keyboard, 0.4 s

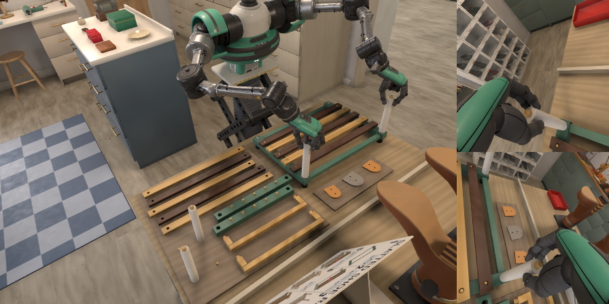R 183 650 763, -1 100 1, 99 1 -17, 16, tips 14 31 124, 24 61 125, 6 63 124, -10 40 62, -21 39 56. L 522 649 973, 0 100 1, -97 0 26, 16, tips 16 -31 124, 24 -61 125, 6 -62 124, -10 -40 61, -21 -40 55. Base. Camera 839, -7 65 76, 99 11 0

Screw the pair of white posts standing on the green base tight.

R> f1 s1 e41 x15 thumb 1 4 -2 index 0 -2 -1 middle 0 -3 -2 ring 0 0 -3 little -1 1 -3 L> a1 s1 e42 x15 thumb 0 -1 0 index 0 1 0 middle -1 1 0 ring 0 -1 -3 little -1 -1 -3
